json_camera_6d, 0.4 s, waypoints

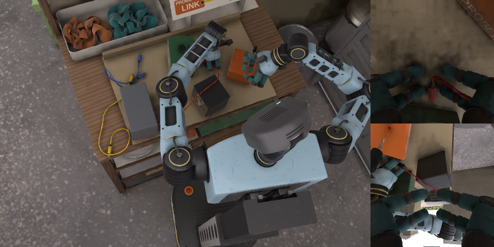R 213 -175 1358, -68 33 65, 16 94 -31, 11, tips 19 -14 109, 19 14 109, -19 14 109, -19 -14 109. L 94 -260 1581, -6 32 94, 35 89 -28, 23, tips 19 20 109, 19 -19 109, -19 -20 109, -19 20 109. Base. Camera 2285, 7 -33 -94
{"right": {"position": [0.213, -0.175, 1.358], "rotation": [0.711, 0.107, 0.695, 0.161, 0.937, -0.309], "gripper": 0.011, "thumb": [0.019, -0.014, 0.109], "index": [0.019, 0.014, 0.109], "middle": [-0.019, 0.014, 0.109], "ring": [-0.019, -0.014, 0.109]}, "left": {"position": [0.094, -0.260, 1.581], "rotation": [0.934, -0.314, 0.171, 0.351, 0.892, -0.283], "gripper": 0.023, "thumb": [0.019, 0.020, 0.109], "index": [0.019, -0.019, 0.109], "middle": [-0.019, -0.020, 0.109], "ring": [-0.019, 0.020, 0.109]}, "base": [0.000, 0.000, 0.000]}

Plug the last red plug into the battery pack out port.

{"right": {"position": [0.213, -0.175, 1.359], "rotation": [0.711, 0.107, 0.695, 0.161, 0.937, -0.310], "gripper": 0.011, "thumb": [0.019, -0.014, 0.109], "index": [0.019, 0.014, 0.109], "middle": [-0.019, 0.014, 0.109], "ring": [-0.019, -0.014, 0.109]}, "left": {"position": [0.095, -0.259, 1.584], "rotation": [0.934, -0.313, 0.171, 0.351, 0.893, -0.282], "gripper": 0.014, "thumb": [0.019, 0.015, 0.109], "index": [0.019, -0.014, 0.109], "middle": [-0.019, -0.015, 0.109], "ring": [-0.019, 0.014, 0.109]}, "base": [0.000, 0.000, 0.000]}
